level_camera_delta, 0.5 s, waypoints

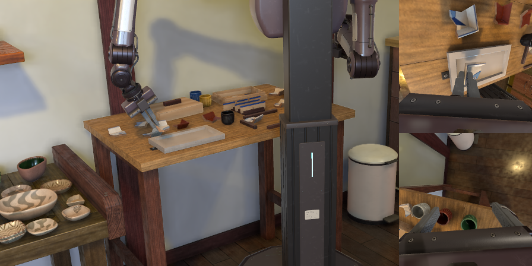R 539 521 2245, -2 97 25, 68 20 -71, 110. L -192 571 1839, 43 88 20, 82 -47 33, 5. Base. Camera 653, -2 32 95, 100 6 0

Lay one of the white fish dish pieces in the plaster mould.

R500500500 L502522498499487497495 B500500500
